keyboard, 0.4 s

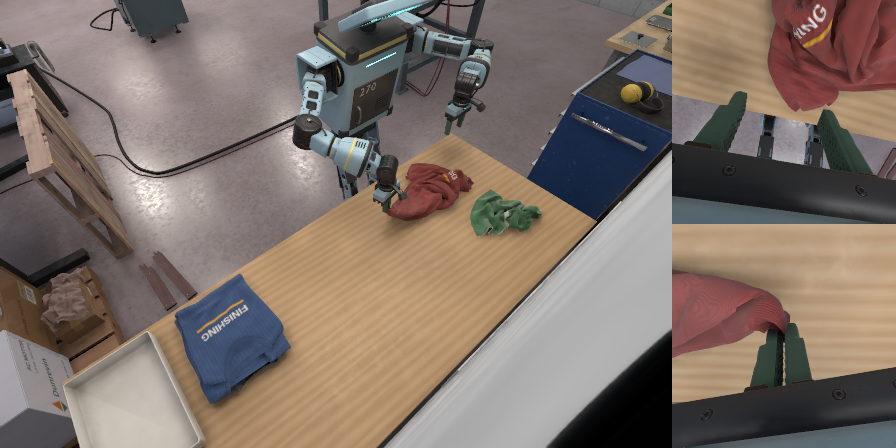R 167 1042 858, 6 100 -6, -65 0 -76, 5. L 475 935 1211, 1 100 0, -77 1 -64, 70. Base. Camera 1207, -2 80 60, 100 3 0

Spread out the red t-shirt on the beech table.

R> x5 B 3 -64 0.0
